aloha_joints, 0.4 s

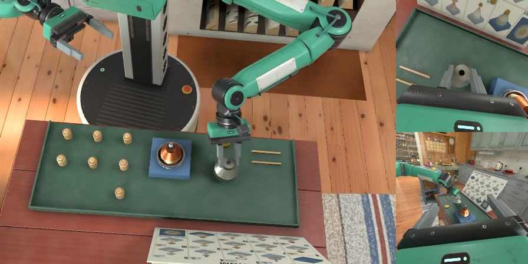R joints 78 45 -75 144 26 -32 -132, 409 39 317, 35 93 -7, 91 -32 25, 110. L joints 55 81 -62 125 -131 74 71, 536 449 92, 53 22 -82, 38 -92 0, 35. Torso joints 564. Base. Camera 1094 403 1233, -48 -5 -88, -22 97 7
[0.955, 1.413, -1.084, 2.188, -2.288, 1.292, 1.243, 0.32, 1.354, 0.786, -1.312, 2.511, 0.447, -0.553, -2.311, 1.00, 0.564, 0.000, 0.000, 0.000]

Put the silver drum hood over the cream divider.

[1.102, 1.368, -1.016, 2.245, -2.104, 1.387, 1.051, 0.00, 1.353, 0.786, -1.312, 2.510, 0.446, -0.552, -2.311, 1.00, 0.564, 0.000, 0.000, 0.000]
